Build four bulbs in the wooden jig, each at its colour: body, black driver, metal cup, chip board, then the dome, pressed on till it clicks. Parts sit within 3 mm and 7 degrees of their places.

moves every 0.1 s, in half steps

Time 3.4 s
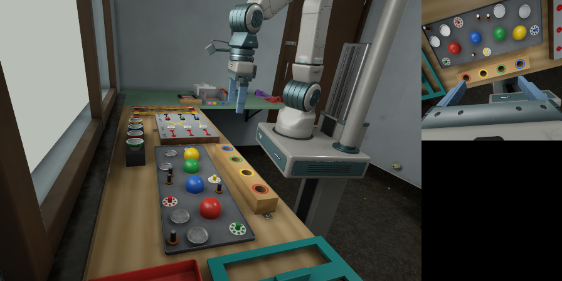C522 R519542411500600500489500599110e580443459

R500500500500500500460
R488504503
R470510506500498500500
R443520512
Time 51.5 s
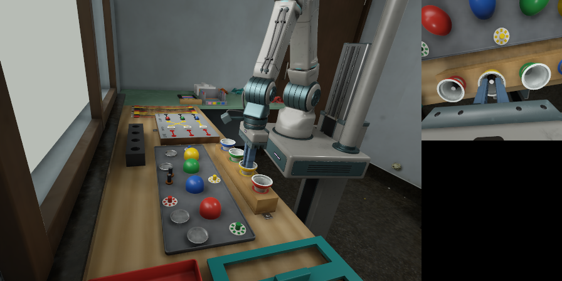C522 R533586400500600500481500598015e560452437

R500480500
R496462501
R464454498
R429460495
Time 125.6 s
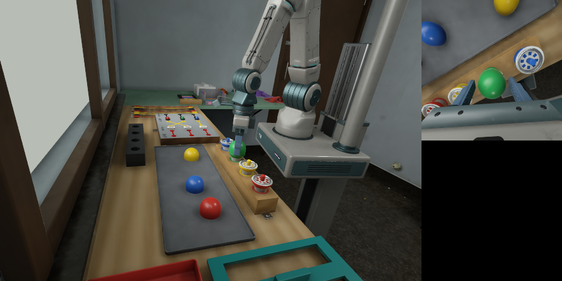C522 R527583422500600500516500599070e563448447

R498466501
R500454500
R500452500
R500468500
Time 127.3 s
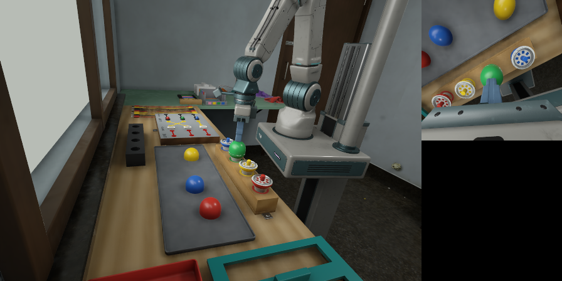C522 R526574422500600500516500599000e570445452

R501526502
R501530502
R501530502
hold
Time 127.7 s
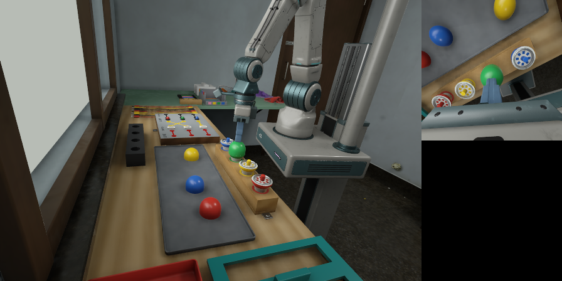C522 R526574422500600500516500599000e570446452

hold
hold
R501510502
R501494502500500500540
R501490502500500500540
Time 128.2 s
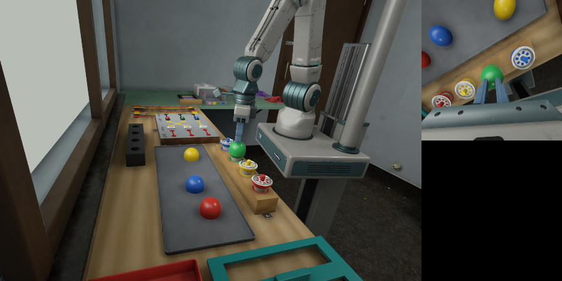C522 R526574422500600500516500599030e571446452

R501492502500500500540
R500498500500500500530
hold
hold
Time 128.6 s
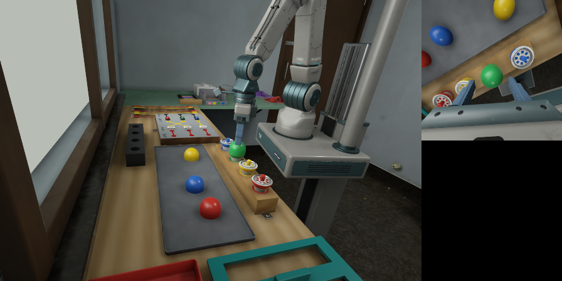C522 R526573422500600500516500599070e571445453

R500504500
R500524500
R500546500
R500550500
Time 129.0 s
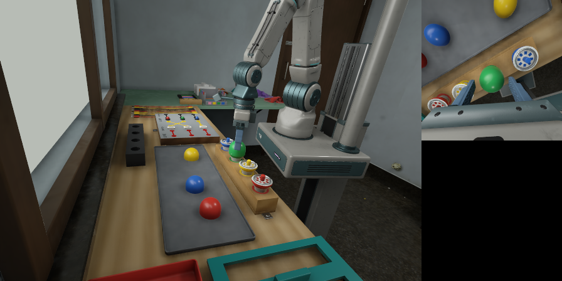C522 R526579422500600500516500599070e567447450

R500538500
R500520500
hold
R500500500
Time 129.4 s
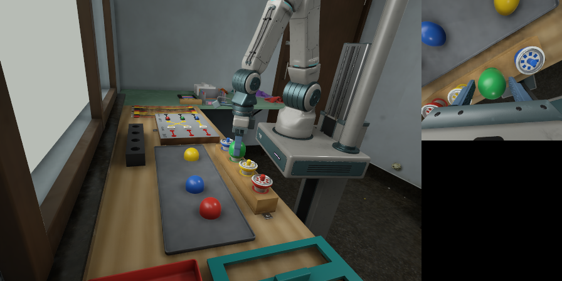C522 R526583422500600500516500599070e563448447

R500498500500500500485
hold
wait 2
R500498500
R500486500
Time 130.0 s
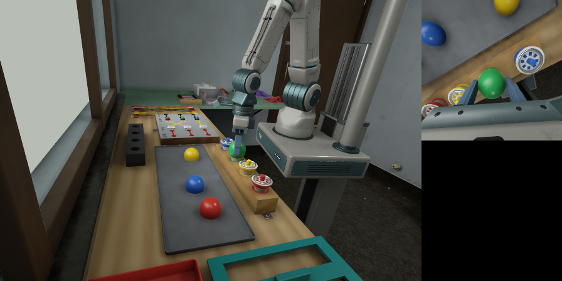C522 R526583422500600500516500599057e563448447

R500476500
R501480502
hold
hold
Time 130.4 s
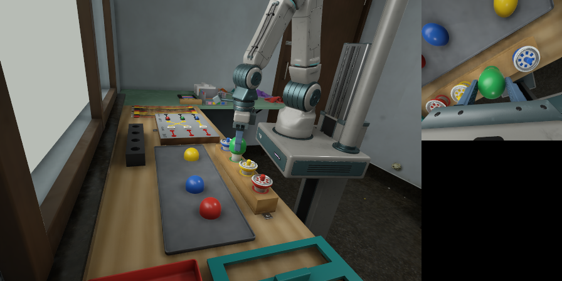C522 R526579422500600500516500599057e566447449

R500500500
R500502500
R500514500
R500524500500500500513
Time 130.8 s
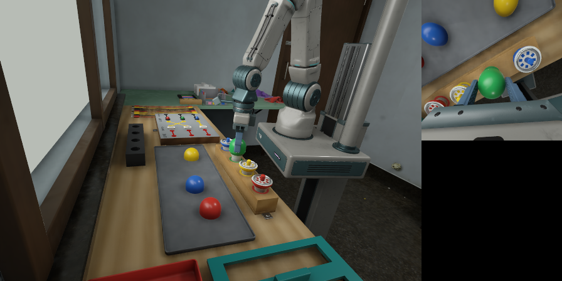C522 R527581422500600500516500599057e565447448

R500518500
hold
R500500500
hold
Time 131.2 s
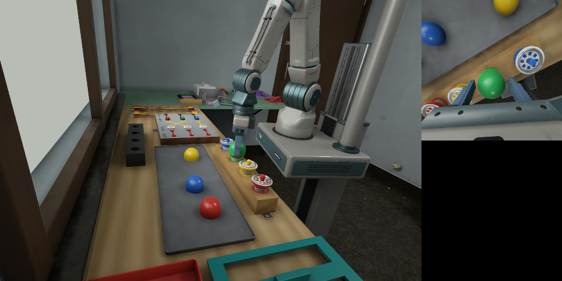C522 R526583422500600500516500599070e563448447

hold
R500488500
R500472500
R500454500
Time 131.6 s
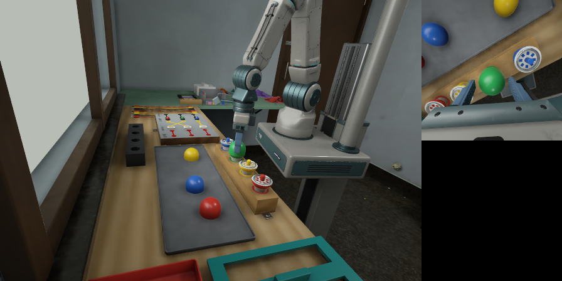C522 R526579422500600500516500599070e565447448

R496444498
R477446480
R455458458
R435482440
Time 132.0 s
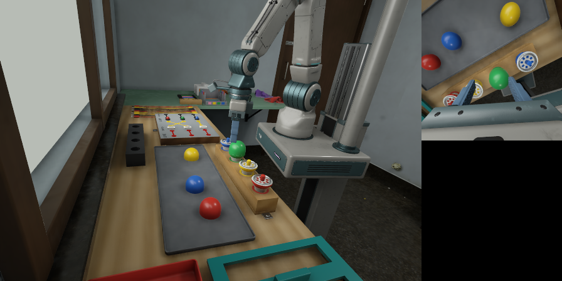C522 R520569416500600500516500599070e570446451

R428504433500500500504
R428520433
R428528433
R430538436
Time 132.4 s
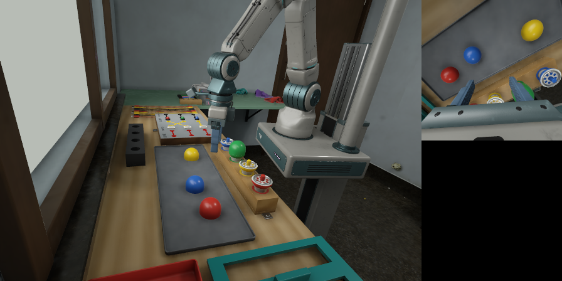C522 R505573402500600500516500599074e557452441

R434548439
R442558447
R454562457
R470556474
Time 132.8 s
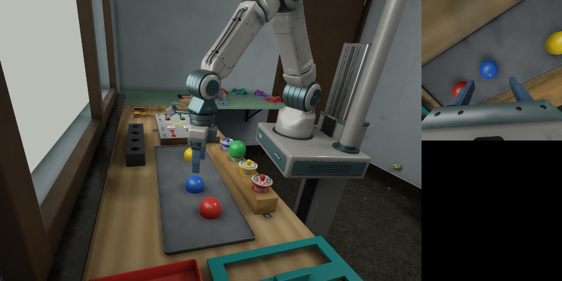C522 R494585392501600500516500599074e543463430

R487542487
R496522498
R500508500
hold
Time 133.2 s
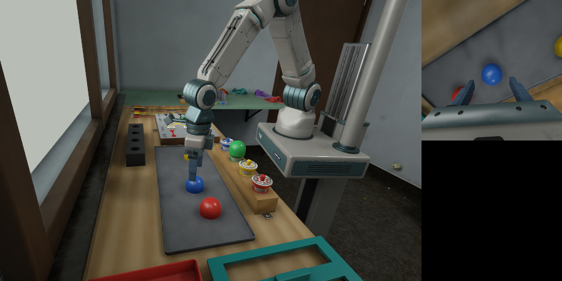C522 R493590391500600500516500599074e540466427

hold
R500510500
R501524502
R501536502
R499542503
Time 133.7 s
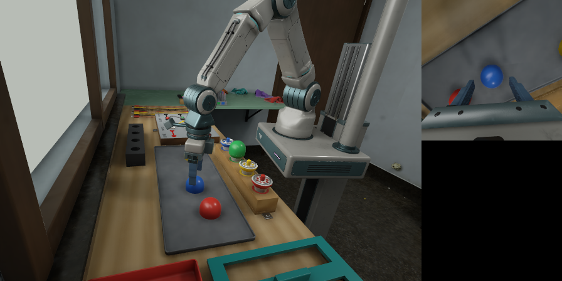C522 R493594391500600500516500599074e538468426

R498544501
R500540500
R500524500
hold
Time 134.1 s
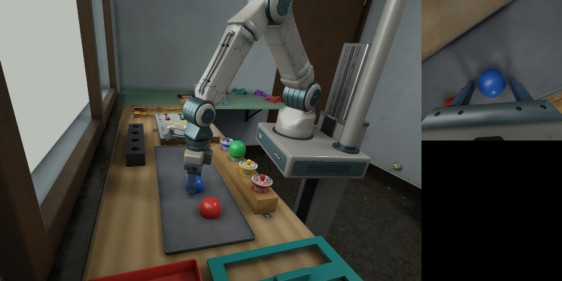C522 R493602391500600500516500599074e535473423

R500500500
R500500500500500500480
hold
hold
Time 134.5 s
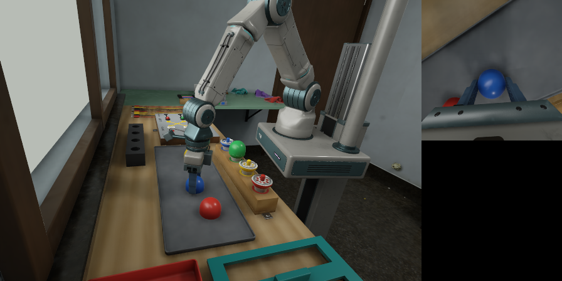C522 R493602391500600500516500599057e535473423

hold
hold
hold
R500482500
R502460503
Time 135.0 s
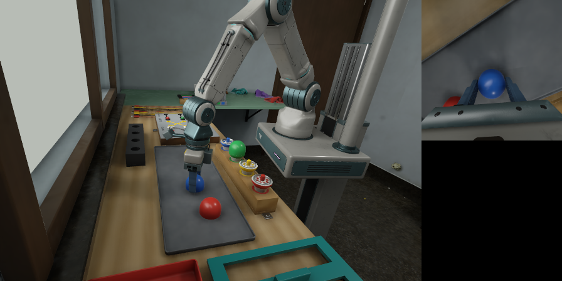C522 R492599391500600500516500599056e535472423

R508436516
R517422532
R526416552
R536420570
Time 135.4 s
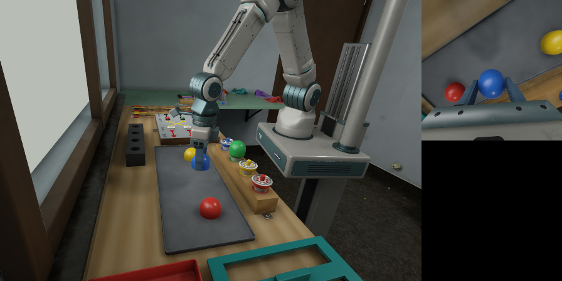C522 R497584399500600500516500599056e544462432

R542430583
R546440589
R549448593
R551456596
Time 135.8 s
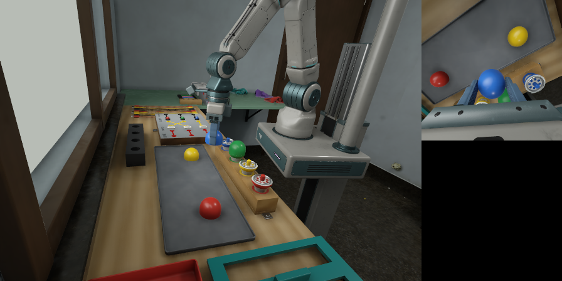C522 R507571418499600500516500599056e558450446

R551468600
R551482600
R549506597
R544530586
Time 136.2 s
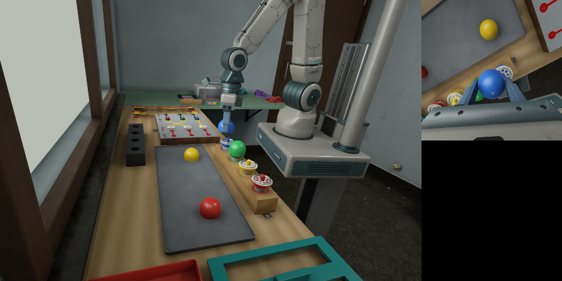C522 R517570438500600500516500599056e571445458

R528544556
R512544525
R505528507
R501510502
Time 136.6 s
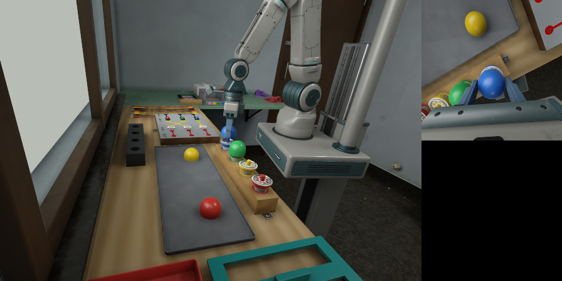C522 R520577444500600500516500599056e568445458

hold
hold
hold
hold
R500510500
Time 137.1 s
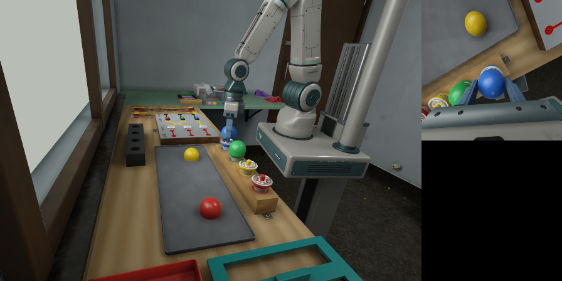C522 R520577444500600500516500599056e567445458

R502520499
R502526499
R502526499
R500518500
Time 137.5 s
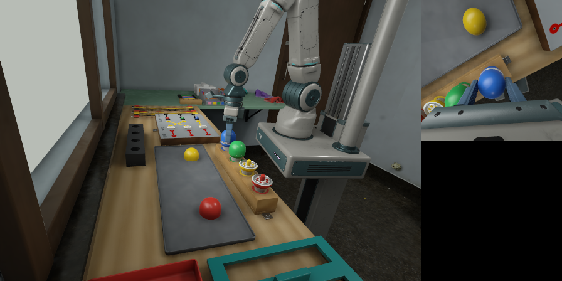C522 R520582444500600500516500599056e563447456

hold
hold
hold
R500500500500500500514
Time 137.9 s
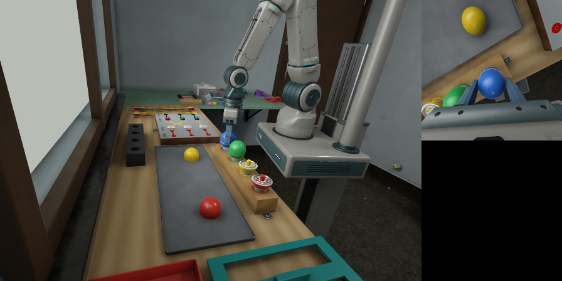C522 R520583444500600500516500599056e562447455

hold
hold
hold
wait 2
R500482500
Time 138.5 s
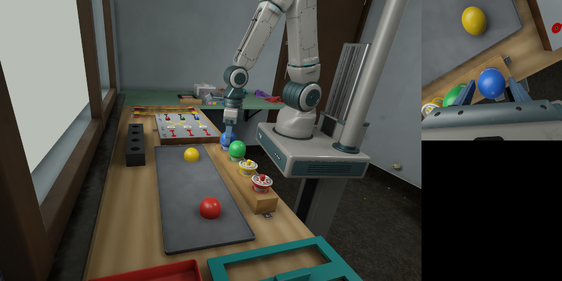C522 R520583444500600500516500599070e562447455

R500466500
R500454500
R500454500
R498468501
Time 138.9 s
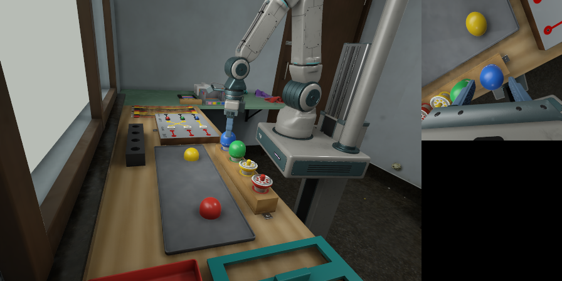C522 R520574444500600500516500599070e570445459

hold
hold
R500500500500500500460
R500500500500500500460
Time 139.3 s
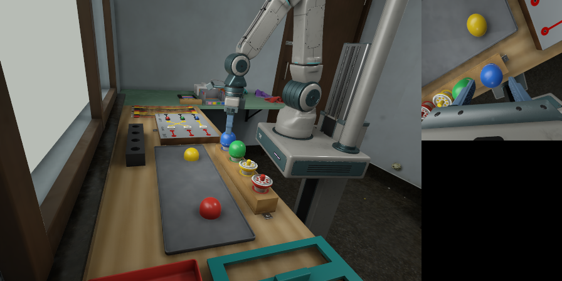C522 R520573444500600500516500599068e572444459

R500500500500500500460
R500500500500500500463
hold
hold
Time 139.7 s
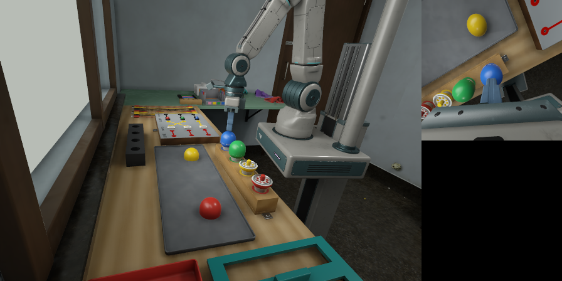C522 R520573444500600500516500599000e572444459

R500502500
R500508500
R500514500
R500518500
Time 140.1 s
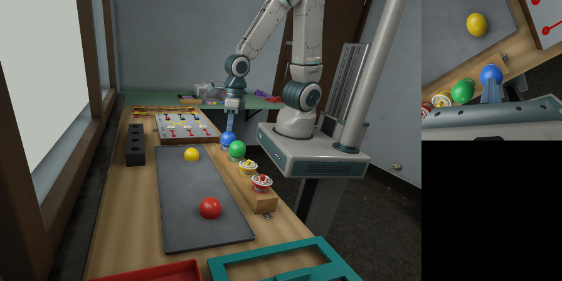C522 R520574444500600500516500599000e570445459

R500518500
R500526500
R500528500
R503530501
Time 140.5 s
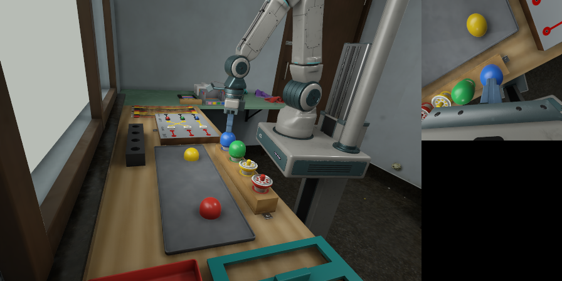C522 R520574444499600500516500599000e569445458

hold
hold
R503510501
R503494501501500497540
R500490500499500498540
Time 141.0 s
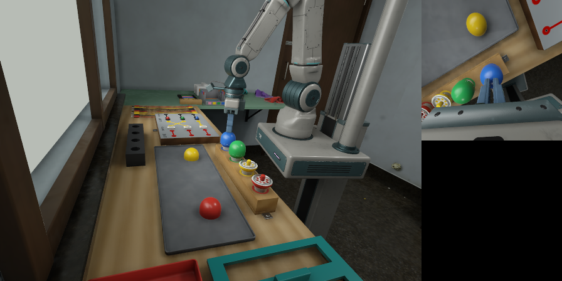C522 R520574444500600500516500599021e571445459

R500492500500500500540
R500496500500500500533
hold
hold
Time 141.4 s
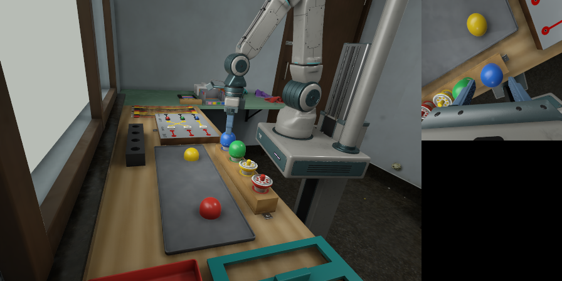C522 R520573444500600500516500599069e571445459

R500504500
R500526500
R500548500
R500550500
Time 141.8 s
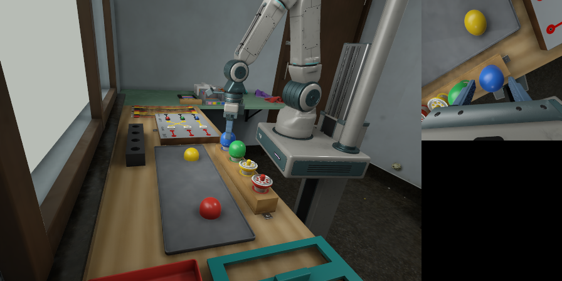C522 R520579444500600500516500599069e566446457

R500536500
R501518502
hold
R500502500
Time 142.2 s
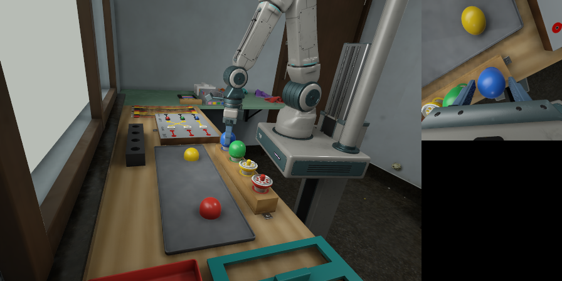C522 R520583444500600500516500599069e561447455

R500500500500500500485
hold
hold
R500500500
R500498500
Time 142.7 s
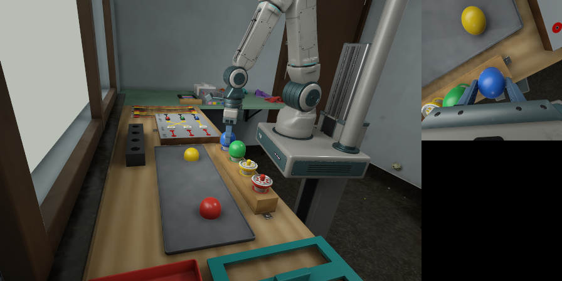C522 R520583444500600500516500599056e561447455

R500486500
R500476500
R500480500
hold
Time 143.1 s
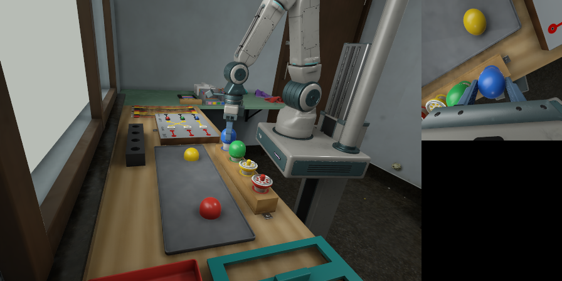C522 R520579444500600500516500599056e565446457

hold
hold
R500512500
R500524500500500500514
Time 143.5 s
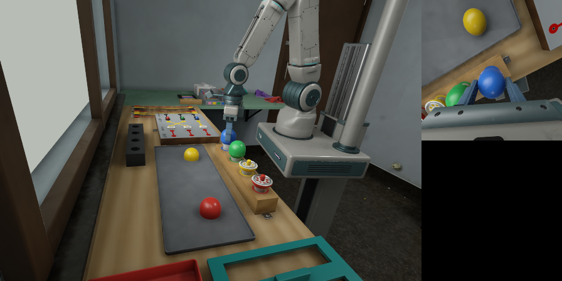C522 R520581444500600500516500599056e564446456

R500522500
hold
hold
hold
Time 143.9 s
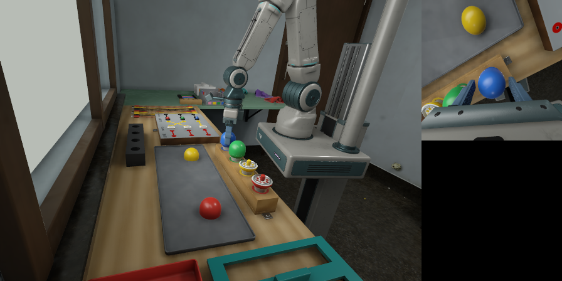C522 R520583444500600500516500599070e561447455

hold
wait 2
R500486500
R500472500
R500454500
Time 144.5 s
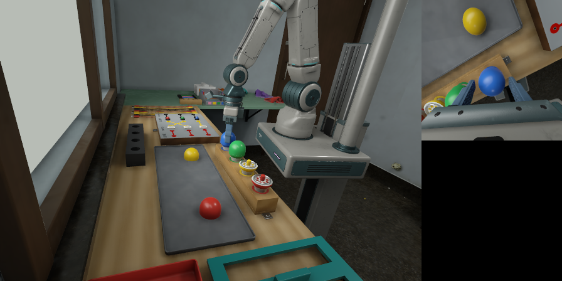C522 R520580444500600500516500599070e564446456

R493446500
R464448498
R432458496
R406480494
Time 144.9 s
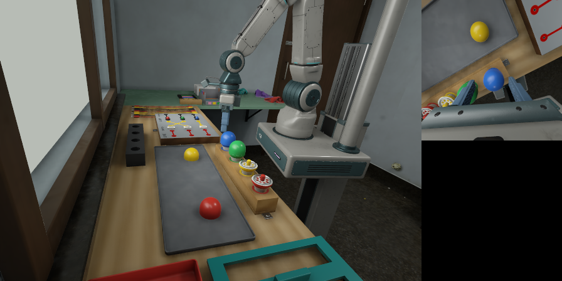C522 R513570443500600500516500599070e569445459

R396504493500500500504
R399530494
R409550494
R431570494
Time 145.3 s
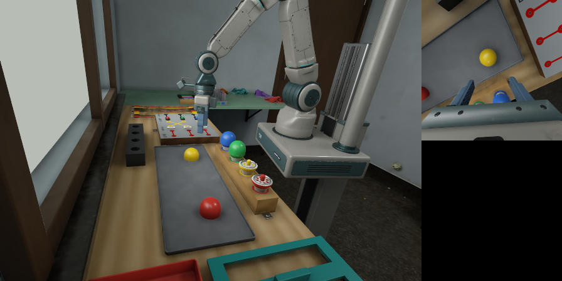C522 R493574442501600500516500599074e551451454

R451580495
R474570498
R490550500
R500526500
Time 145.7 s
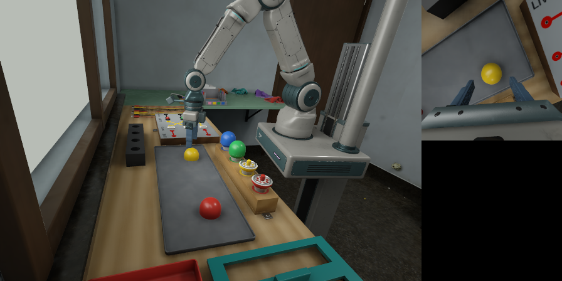C522 R486588441501600500516500599074e537460451

R500508500
R500500500
hold
R500502500
R502512499
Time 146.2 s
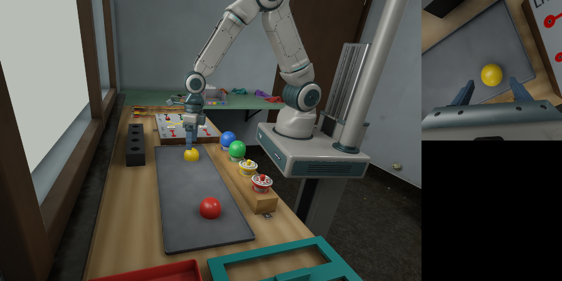C522 R486590441500600500516500599074e537460450

R502524499
R502534499
R500540500
R501542502
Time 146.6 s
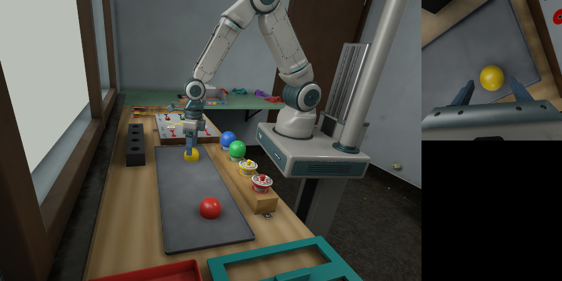C522 R486596441500600500516500599074e532464449

R500540500
R500526500
hold
hold
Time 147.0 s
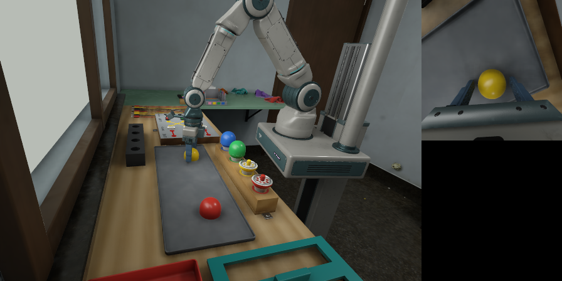C522 R486602441500600500516500599074e528467448

R500498500500500500480
hold
hold
hold
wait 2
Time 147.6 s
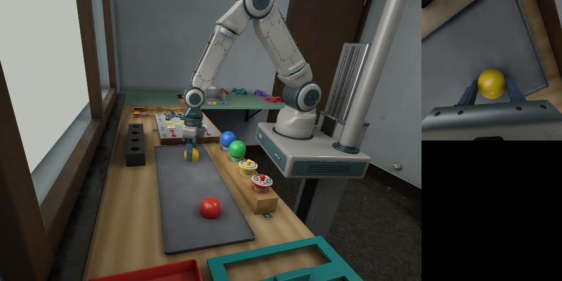C522 R486602441500600500516500599056e529467448

R501482502
R502462499
R507436495
R512420489
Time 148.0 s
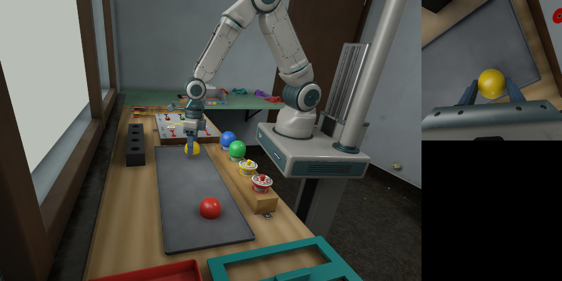C522 R487592441500600500516500599056e534462449

R526412478
R541414465
R557426452
R565438443
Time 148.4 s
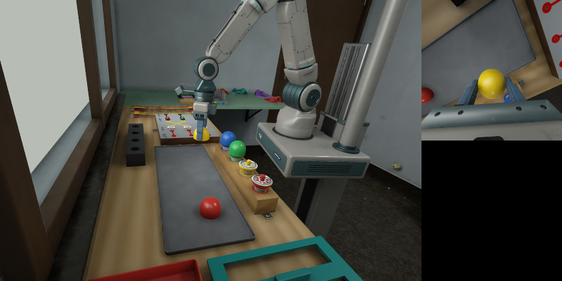C522 R496575432500600500516500599056e550452450

R571450437
R574462435
R579474434
R579484432500500500500
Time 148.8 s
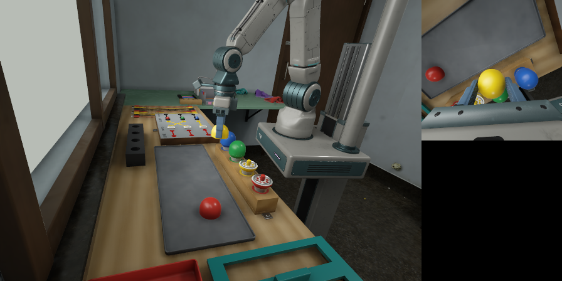C522 R512568419500600500516500599056e564447450

R581494430
R581506430
R576522434
R567534442
